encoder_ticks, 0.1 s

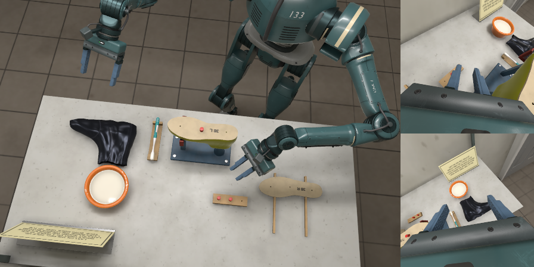R joints 69 45 -32 88 -123 88 13, 626 -328 400, 70 12 -71, 17 -98 0, 90. L joints 71 53 -78 106 -126 49 35, 577 172 206, 64 -32 -69, -44 -90 1, 28. Torso joints 444. Base. Camera 927 213 1346, -32 -18 -93, -57 82 4
2838,2562,1689,3048,647,3044,2192,90,2852,2648,1161,3254,613,2608,2446,28,444,0,0,2048

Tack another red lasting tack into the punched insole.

2838,2562,1689,3048,647,3044,2192,90,2806,2650,1150,3185,612,2530,2394,28,444,0,0,2048
